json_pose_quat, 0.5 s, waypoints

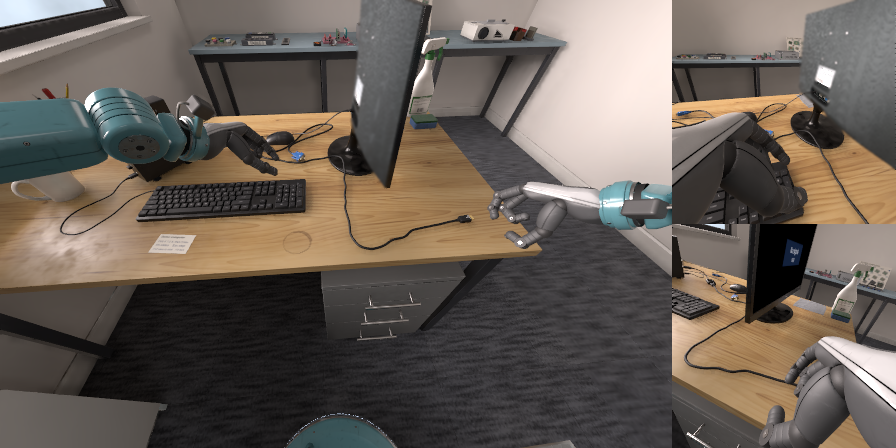R 460 -341 114, 1 47 -88, 100 0 1, 20, tips 17 23 107, 17 71 108, 6 43 74. L 634 81 174, 1 -68 -73, -100 -1 0, 20, tips 15 -22 124, 16 -71 126, 6 -43 74. Base. Camera 222 -10 441, 65 -7 -75, -10 -99 0
{"right": {"position": [0.460, -0.341, 0.114], "rotation": [0.170, -0.684, -0.687, -0.175], "gripper": 0.020, "thumb": [0.017, 0.023, 0.107], "index": [0.017, 0.071, 0.108], "middle": [0.006, 0.043, 0.074]}, "left": {"position": [0.634, 0.081, 0.174], "rotation": [0.257, 0.662, -0.653, 0.262], "gripper": 0.020, "thumb": [0.015, -0.022, 0.124], "index": [0.016, -0.071, 0.126], "middle": [0.006, -0.043, 0.074]}, "base": [0.000, 0.000, 0.000]}

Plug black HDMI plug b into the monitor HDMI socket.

{"right": {"position": [0.461, -0.339, 0.115], "rotation": [0.170, -0.685, -0.687, -0.173], "index": [0.016, 0.071, 0.108], "middle": [0.006, 0.044, 0.073]}, "left": {"position": [0.635, 0.082, 0.174], "rotation": [0.258, 0.662, -0.653, 0.263], "thumb": [0.015, -0.022, 0.125], "index": [0.015, -0.072, 0.126]}, "base": [-0.008, -0.019, -0.028]}
